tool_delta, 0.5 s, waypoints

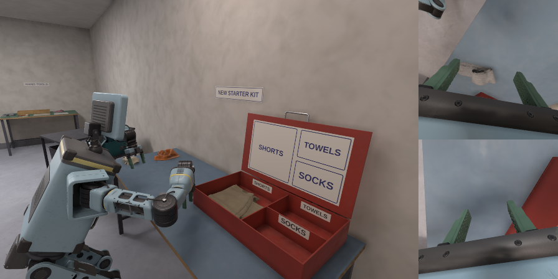R -110 633 1016, 5 100 -2, 36 0 93, 66. L -476 537 1329, 26 96 -12, 43 -1 90, 97. Base. Camera 1561, 0 26 97, 100 -1 0

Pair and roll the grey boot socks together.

R498500501500500500500 L424486564500516497486 B500500500
